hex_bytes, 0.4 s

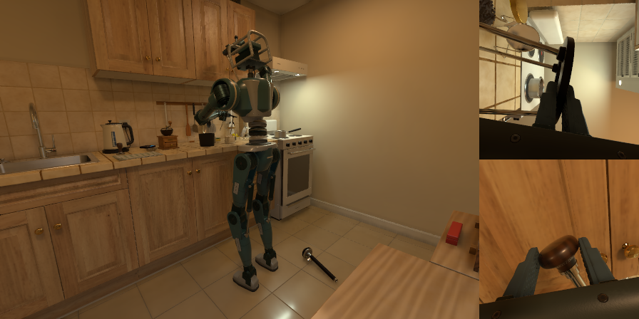R -98 -549 1995, -57 8 82, 82 1 57, 49. L -94 -15 1955, 45 10 89, 27 -96 -3, 8. Base. Camera 1152, -1 20 98, 100 3 0

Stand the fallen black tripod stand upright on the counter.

800800800800800800A558C27D37B26F78BE563FF3800800800
